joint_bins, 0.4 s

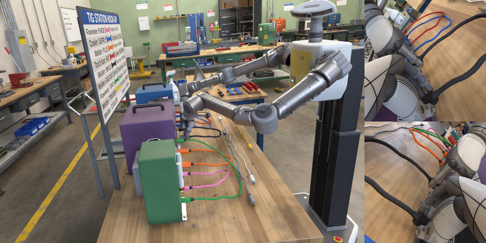R joints 61 37 -56 79 87 -57 -49, 744 -87 72, 21 0 -98, 2 100 1, 20, tips 15 31 134, 26 66 135, 7 68 135, -11 47 60. L joints 57 27 -46 79 73 -64 -45, 743 33 75, 24 0 -97, -3 100 -1, 20, tips 15 -32 134, 27 -67 135, 7 -68 135, -12 -47 60. Torso joints 800. Base. Camera 779 1316 650, -1 -93 -36, -99 5 -9

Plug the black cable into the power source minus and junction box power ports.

129 126 128 122 130 127 124 11 131 143 116 127 120 124 128 121 124 128 128 128 129 127 128 125 127 130 125 9 132 113 118 126 136 124 127 136 124 128 128 128 128 128 128 128
